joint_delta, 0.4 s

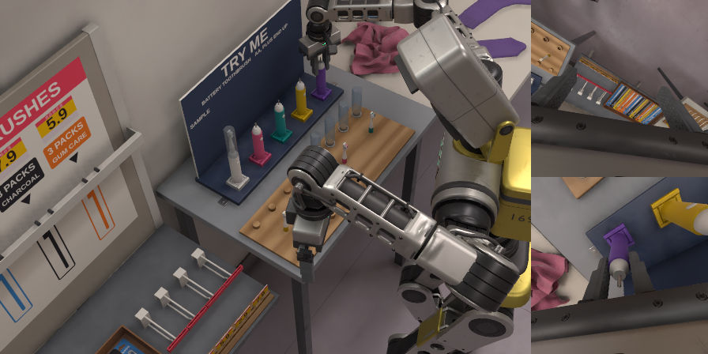R joints 83 65 -88 70 89 -85 45, 478 -482 123, 0 0 -100, 65 76 0, 27. L joints 11 138 16 99 143 -104 19, 292 340 476, 0 0 -100, 0 100 0, 110. Torso joints 423. Base. Camera 114 1000 1514, 23 -59 -77, -96 -27 -8

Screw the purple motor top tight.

R491499510499498499999497 L501499499503499502501500 T501 B500500500
